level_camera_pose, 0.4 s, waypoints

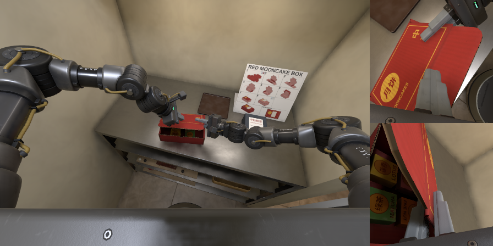R 67 609 446, -79 31 53, 3 -84 54, 8. L -17 515 396, 46 84 28, 16 24 -96, 0. Base. Head 0 54. Camera 1589, 0 81 58, 100 0 0
R517652361421531553503416554008 L496629349546584528516524404000 B500500500 E500500

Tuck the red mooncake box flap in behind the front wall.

R517653361421531553503416553000 L509636341544579542521537409000 E501499
